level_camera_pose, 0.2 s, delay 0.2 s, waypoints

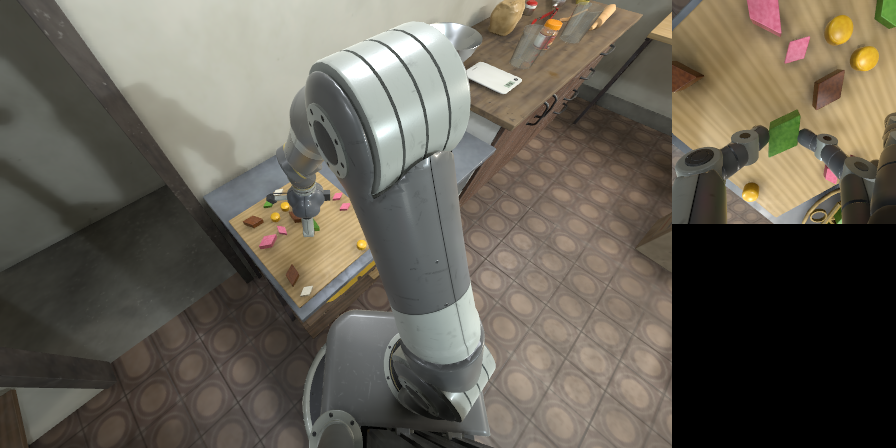R -80 694 449, 0 100 5, -5 -5 100, 31, tips 0 -29 176, 30 115 165, 0 26 178, -30 114 166. Camera 783, 0 84 54, 100 0 0
R480673362500600505495495600031t500500500i500500500m500500500r500500500

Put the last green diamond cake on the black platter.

R497668382499600505478495598016t500502499i500502498m500495499
